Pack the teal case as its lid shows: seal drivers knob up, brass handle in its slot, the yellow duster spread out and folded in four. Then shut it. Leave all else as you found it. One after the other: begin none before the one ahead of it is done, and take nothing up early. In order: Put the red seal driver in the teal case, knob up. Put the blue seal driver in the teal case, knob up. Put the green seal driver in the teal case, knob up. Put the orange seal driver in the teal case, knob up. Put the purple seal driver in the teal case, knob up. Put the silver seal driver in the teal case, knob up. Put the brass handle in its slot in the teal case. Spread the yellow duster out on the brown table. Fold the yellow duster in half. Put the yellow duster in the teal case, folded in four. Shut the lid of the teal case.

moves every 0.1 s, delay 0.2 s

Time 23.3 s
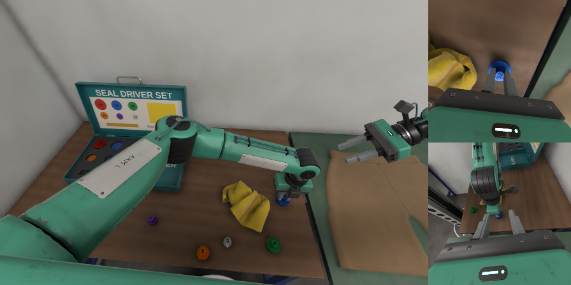C547 R596608343418557499499500600040e662565254 L568662335500600500600500492018e476583335 E505547

L467466511
L456482516
L450496518
L448502518500500500500e453496509
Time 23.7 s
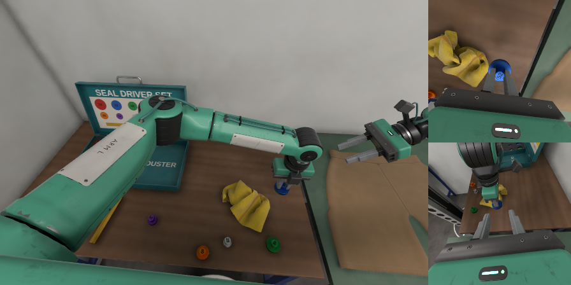C547 R596608343418557499499500600040e662565254 L560644338500600500600500492018e467572341 E505547

L448502518e452496506
L449501518e453497503
L448502518e452498500
L447503518e454498498
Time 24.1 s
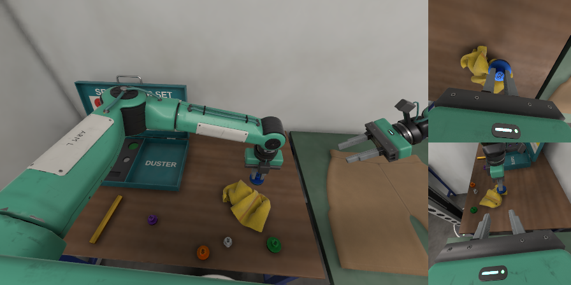C547 R596607343418557499499500600040e663564253 L538644346501600500600499492018e446569344 E505547

L448502518e456497496
L448501518e457496494
L448501518
L448502518
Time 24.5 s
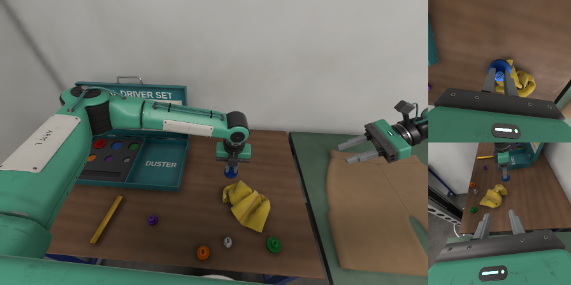C547 R597608343418557499499500600040e663565254 L516645354500600500600500492018e424568343 E505547

L449502518
L449502518e462498486
L448502518e464496485
L448502518e466497484
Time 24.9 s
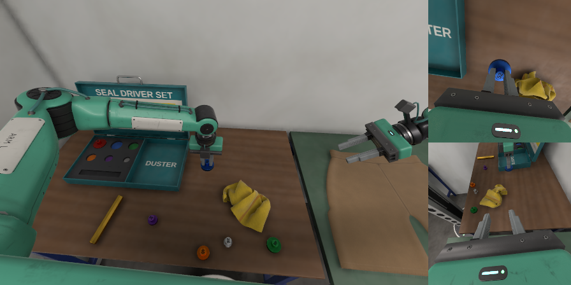C547 R597608343418557499499500600040e663564253 L493646363500600500600500492018e405567338 E505547

L448502518e469497484
L448502518e472498484
L448501519e473498483
L448501518e475499483
